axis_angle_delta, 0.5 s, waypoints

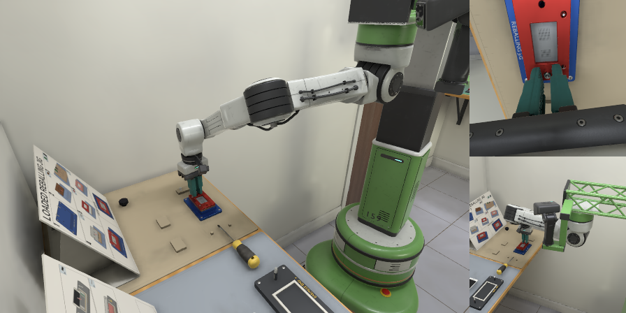R 704 -400 44, -1 0 -100, 100 -8 -1, 14. Base. Camera 1189 316 630, -61 -64 -47, -71 70 -3

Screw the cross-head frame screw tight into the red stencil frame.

position: 0.0 0.0 0.5; rotation: 0.00 0.00 1.00 23.0
base: 0.0 0.0 0.0
